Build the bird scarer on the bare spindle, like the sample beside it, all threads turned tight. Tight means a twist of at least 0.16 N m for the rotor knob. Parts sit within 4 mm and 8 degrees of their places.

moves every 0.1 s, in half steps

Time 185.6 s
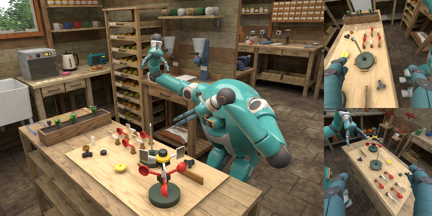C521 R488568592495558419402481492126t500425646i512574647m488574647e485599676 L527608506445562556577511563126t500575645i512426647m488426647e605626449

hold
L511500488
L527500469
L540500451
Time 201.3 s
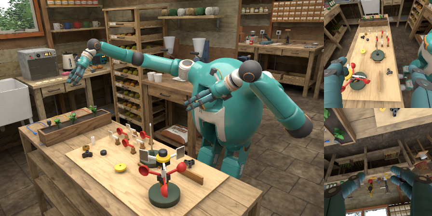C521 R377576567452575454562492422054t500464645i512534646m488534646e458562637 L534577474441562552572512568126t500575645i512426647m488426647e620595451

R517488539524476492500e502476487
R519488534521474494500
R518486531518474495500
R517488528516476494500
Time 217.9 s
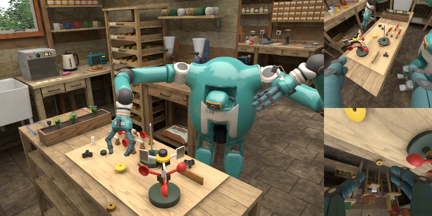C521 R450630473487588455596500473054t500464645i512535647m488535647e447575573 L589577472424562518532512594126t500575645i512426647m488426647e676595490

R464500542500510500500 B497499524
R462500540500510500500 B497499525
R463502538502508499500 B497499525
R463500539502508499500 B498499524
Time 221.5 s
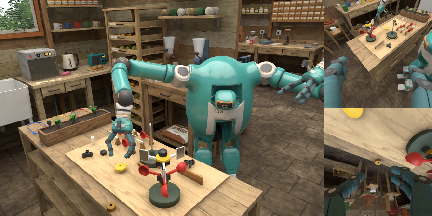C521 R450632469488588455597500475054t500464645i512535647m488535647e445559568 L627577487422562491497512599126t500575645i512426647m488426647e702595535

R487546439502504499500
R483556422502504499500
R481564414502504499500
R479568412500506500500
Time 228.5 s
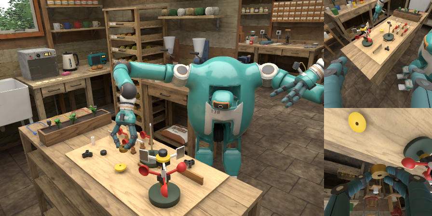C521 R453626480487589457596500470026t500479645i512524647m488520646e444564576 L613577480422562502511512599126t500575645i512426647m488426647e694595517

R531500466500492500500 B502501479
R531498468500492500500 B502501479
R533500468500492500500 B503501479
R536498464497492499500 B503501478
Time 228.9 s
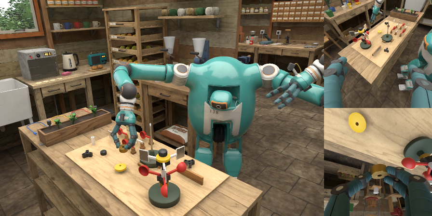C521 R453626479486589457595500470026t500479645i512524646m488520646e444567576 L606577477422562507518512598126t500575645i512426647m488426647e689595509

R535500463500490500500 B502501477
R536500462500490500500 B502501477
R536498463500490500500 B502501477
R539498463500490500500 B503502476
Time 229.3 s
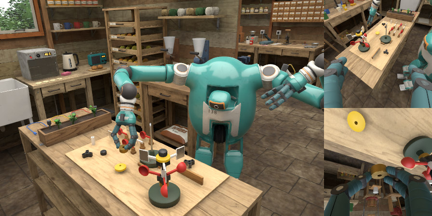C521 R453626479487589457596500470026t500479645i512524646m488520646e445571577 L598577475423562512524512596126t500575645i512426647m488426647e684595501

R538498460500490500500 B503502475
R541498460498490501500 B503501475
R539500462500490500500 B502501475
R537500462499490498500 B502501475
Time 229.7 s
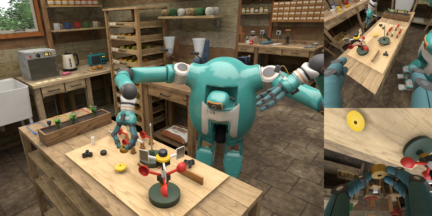C521 R453626479487589457596500471026t500479645i512524646m488520646e446574577 L590577472424562518531511594126t500575645i512426647m488426647e677595492

R541500461500490500500 B502501475
R541498459498490501500 B503501475
R539500459500490500500 B503501475
R538500461500490500500 B503502475
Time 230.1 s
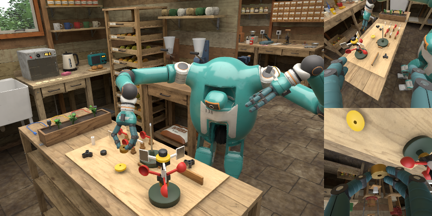C521 R453626478487589457596500470026t500479645i512524646m488520646e448577577 L582577471425562524539511592126t500575645i512426647m488426647e670595484

R540498461500488500500e515500459 B503502475
R541498461500488500500 B502501474
R540498461500490500500 B502501475
R538502461500490500500 B503501475
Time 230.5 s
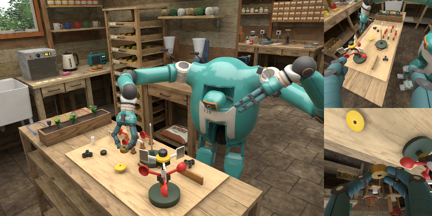C521 R454626478487589457596500471026t500479645i512524646m488520646e451578577 L573577470427562529545511588126t500575645i512426647m488426647e662595477

R537498461500490500500 B503501476
R538498461500490500500 B502501476
R537498463500490500500 B502501477
R535498467497492500500 B502501478
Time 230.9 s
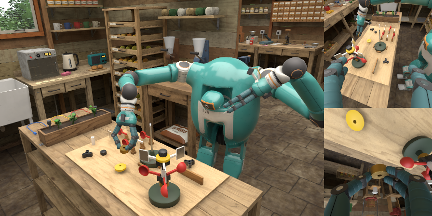C521 R454626478487589457596500472026t500479645i512524646m488520646e453579577 L565577470430562534552511585126t500575645i512426647m488426647e654595470

R535500466497492500500 B503501478
R534500466500492500500 B503501478
R533498465500490500500 B502501479
R533498468500490500500 B502501479
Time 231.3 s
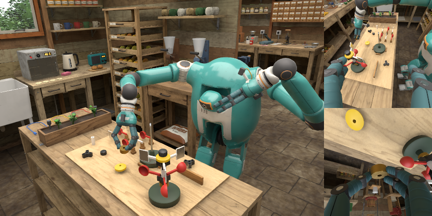C521 R454626477487589457596500472026t500479645i512524646m488520646e456580577 L557577470432562539557511581126t500575645i512426647m488426647e647595465

R530498470500492500500 B502501480
R529498471500494500500 B502501481
R528500471500494500500 B502501482
R527500472500492500500 B502501483
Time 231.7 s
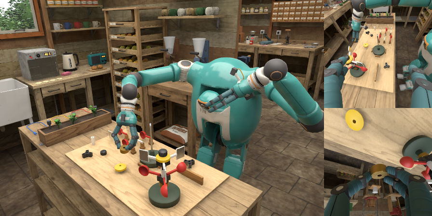C521 R454626478487589457596500471026t500479645i512524646m488520646e458580577 L551577471434562543562511578126t500575645i512426647m488426647e639595460

R527500475500492500500 B501501484
R525498476500494500500 B501501485
R524498477500494500500 B501501485
R520498479500494500500 B502501486
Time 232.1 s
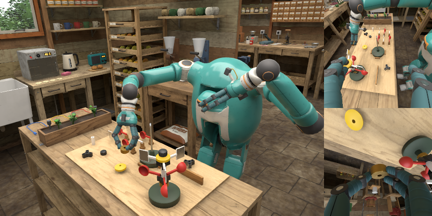C521 R455626477487589457596500472026t500479645i512524646m488520646e461581577 L546577472436562546565512575126t500575645i512426647m488426647e634595457

R519500481500496500500e508494484 B502501487
R516500481500496500500e507492484 B501500489
R516500484500496500500 B501500490
R516496488499496502500 B501500491
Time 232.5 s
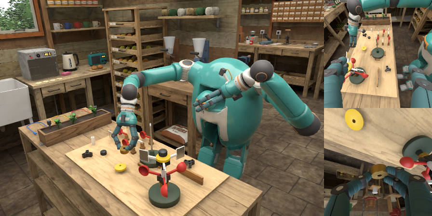C521 R454626477487589457596500471026t500479645i512524646m488520646e462580577 L542577473438562548568511573126t500575645i512426647m488426647e629595455

R513498489500496500500 B501501492
R509500487 B500501493
R507500490500498500500 B500500494
R508498493 B501500495
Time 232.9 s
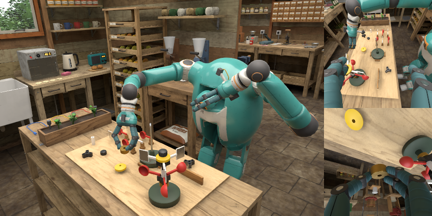C521 R454626477487589457596500471026t500479645i512524646m488520646e463580577 L539577473439562549569511571126t500575645i512426647m488426647e626595453

R506498497 B501500497
B500500498
R503500499500498500500
R502498501
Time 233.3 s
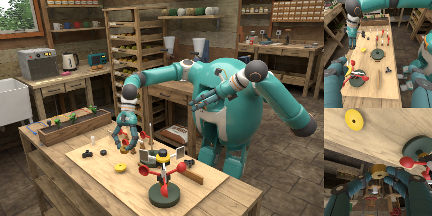C521 R454626477487589457596500472026t500479645i512524646m488520646e464580577 L538577474439562550570511571126t500575645i512426647m488426647e625595453

hold
hold
R510492515498502499500
R521482533496504500500
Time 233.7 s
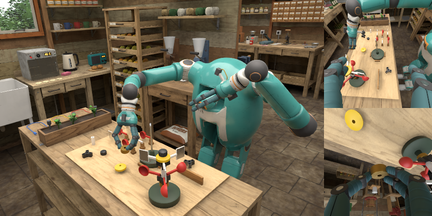C521 R455626478487589456596500471026t500479645i512524646m488520646e463580578 L538577474439562550570511571126t500575645i512426647m488426647e625595453

R532470555494506499500
R544462571492508498500
R551458579490510497500
R552460581491510495500
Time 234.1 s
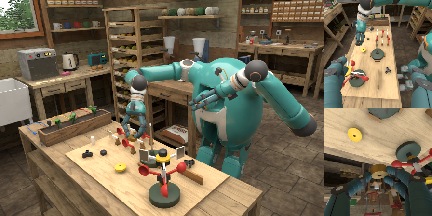C521 R464618492485586452594498466026t500479645i512524646m488520646e457578592 L538577474439562550570512571126t500575645i512426647m488426647e625595453

R554458582491510495500
R552456582491510495500e488474570
R550458581491510495500i500480492m500488496e492472568
R548460577491508495500e496474563
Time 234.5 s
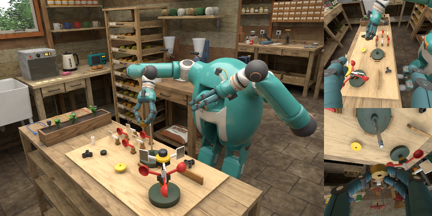C521 R475609509483583447591492459026t500479645i512524646m488520646e454573607 L538577474439562550570512571126t500575645i512426647m488426647e625595453

R538472561493506496500e498480546
R525480538495504497500
R513490518
R504492505
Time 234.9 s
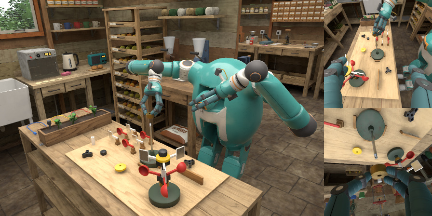C521 R481605519482581444589489456026t500479645i512524646m488520646e454570615 L538577474439562550570512571126t500575645i512426647m488426647e625595453

hold
hold
R500516500501500503500
R498532499
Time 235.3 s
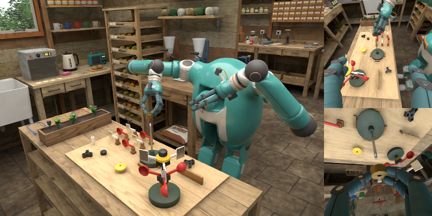C521 R481606519482581444589490456026t500479645i512524646m488520646e454570615 L538577474439562550570512571126t500575645i512426647m488426647e625595453

R498540499499500502500
R498538499499500502500
R500532500
R500522500
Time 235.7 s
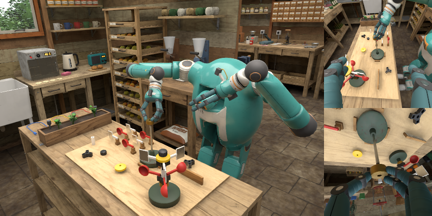C521 R480614519481581444590491456026t500479645i512524646m488520646e454575615 L538577474439562550570512571126t500575645i512426647m488426647e625595453

R500512500
hold
hold
hold
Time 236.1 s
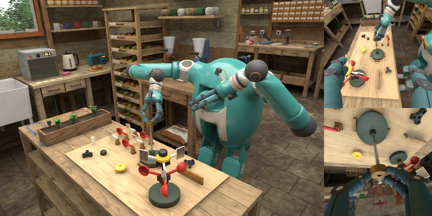C521 R480616519481581444590491456026t500479645i512524646m488519646e454576615 L538577474439562550570512571126t500575645i512426647m488426647e625595453

R500512500
R500528500
R500550500
R498564499
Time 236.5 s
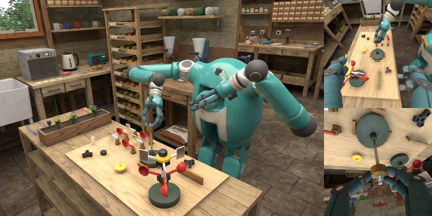C521 R481623519481581444590491456026t500479645i512524646m488519646e454579615 L539577474439562550570512571126t500575645i512426647m488426647e625595453

R498576499
R498580499
R498580499
R498578499
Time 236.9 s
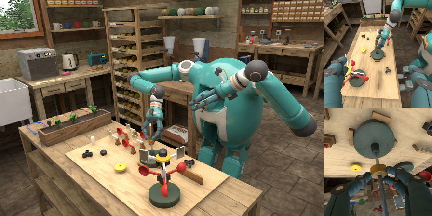C521 R481640519481581444590491457026t500479645i512524646m488519646e455589616 L539577474439562550570512571126t500575645i512426647m488426647e625595453

R498566499
R498554499
R498538499
R498524499
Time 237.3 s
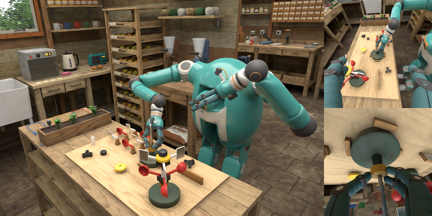C521 R481651519481581444590491457026t500479645i512524646m488519646e456597616 L539577474439562550570512571126t500575645i512426647m488426647e625595453

R498512499
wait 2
Rt500512496i500485496m500492498
Rt500504499i500495499m500497499
Rt500499500i500501500m500501500
Rt500498500i500502500m500502500
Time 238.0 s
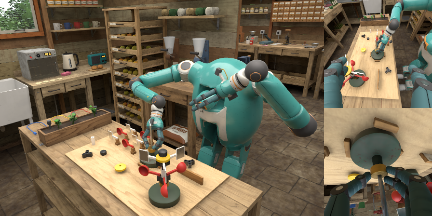C521 R481651519481580443590491457028t500478645i512525646m488520646e456598617 L539577474439562550570512571126t500575645i512426647m488426647e625595453

Rt500497500i500503500m500504500
Rt500496500i500503500m500505500
Rt500487500i500512500m500517501
Rt500486501i500517500m500522501
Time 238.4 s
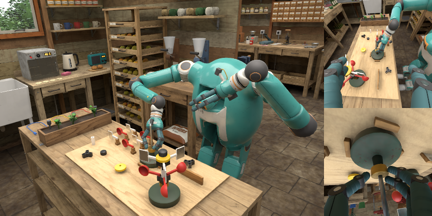C521 R480652519481580444590491457038t500473645i512530646m488524646e456598617 L538577474439562550570511571126t500575645i512426647m488426647e625595453

Rt500489500i500512500m500520500
Rt500494500i500503500m500507500
R502496501m500499500
R506484510i500497500
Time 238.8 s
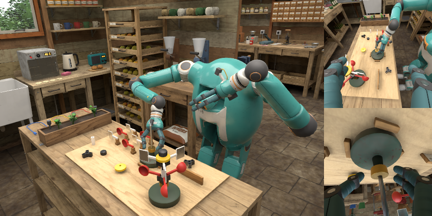C521 R481652519481581444590491457062t500461645i512540647m488541646e456598616 L538577474439562550570512571126t500575645i512426647m488426647e625595453

R509470521
R523454530502500501500e495466509
R541450526504502500500e496470491
R566474499507502499500e501500442
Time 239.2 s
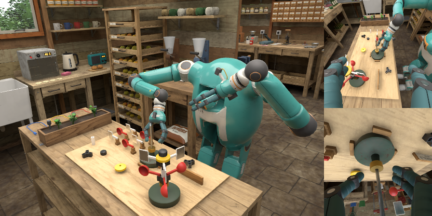C521 R485643524480581445589492456060t500461645i512539647m488538647e455592618 L538577474439562550570512571126t500575645i512426647m488426647e625595453

R587506471510504498500e512532391
R597520456513504500500e525542366
R598518452512504502500e541536366
R598520454512504499500e553530372
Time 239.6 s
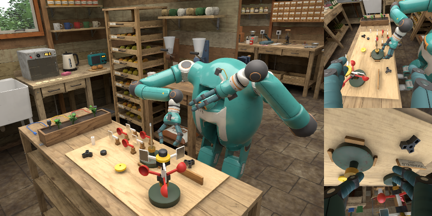C521 R505645516479585452588496453060t500461645i512539647m488538647e460599592 L538577474439562550570512571126t500575645i512426647m488426647e625595453

R597524458512504499500
R591532460512504499500
R578540464509502500500
R550544479506502501500
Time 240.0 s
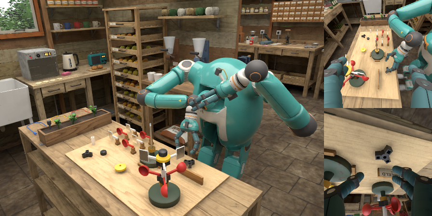C521 R523652507477589460587500450060t500461645i512539647m488538647e474605570 L538577474439562550570511571126t500575645i512426647m488426647e625595453

R523540491
R504524497
hold
hold
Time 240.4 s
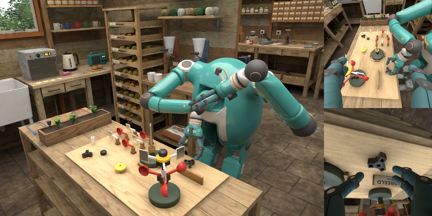C521 R526657506477589461586501450060t500461645i512539647m488538647e477608568 L538577474439562550570512571126t500575645i512426647m488426647e625595453

hold
R499516502
R497534501
R497542501501500498500
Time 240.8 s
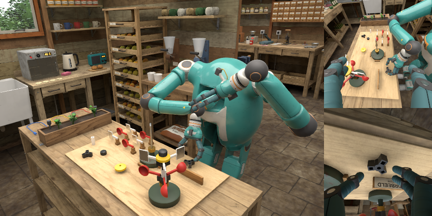C521 R526661506477589461587501450060t500461645i512539647m488538647e477610569 L539577474439562550570512571126t500575645i512426647m488426647e625595453

R498536499
R498522499
hold
hold
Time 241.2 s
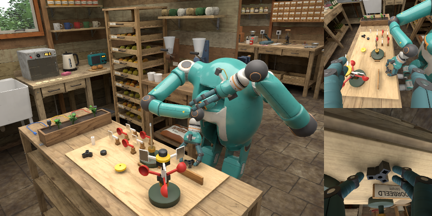C521 R526666506478589461587500450060t500461645i512539647m488538647e477613571 L538577474439562550570512571126t500575645i512426647m488426647e625595453

hold
Rt500508500i500492500m500492500
Rt500512500i500488500m500488500
Rt500512500i500488500m500488500
Rt500512500i500488500m500488500
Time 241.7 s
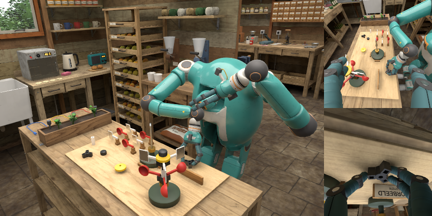C521 R526666506478589461587500450041t500471646i512529647m488529647e477613571 L538577474439562550570512571126t500575645i512426647m488426647e625595453

Rt500504499i500497499m500497499
Rt500509497i500494498m500494498
Rt500515495i500490497m500490497
Rt500515495m500489497
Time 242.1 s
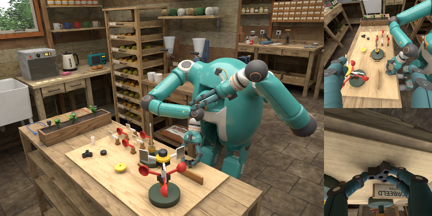C521 R526666506478589461587500450038t500472645i512528646m488528647e477613571 L538577474439562550570512571126t500575645i512426647m488426647e625595453

Rt500516495i500488497m500487497
hold
hold
R500478500
R498454504
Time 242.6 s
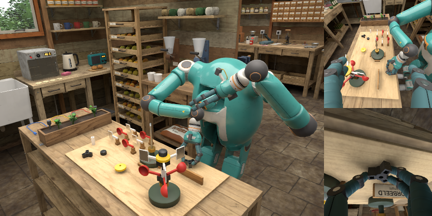C521 R526664506478589461587500450038t500473645i512528646m488528647e477612570 L538577474439562550570511571126t500575645i512426647m488426647e625595453

R489430517500504500500
R478418534500506500500
R463418553500508500500
R451424563500510500500e450438539
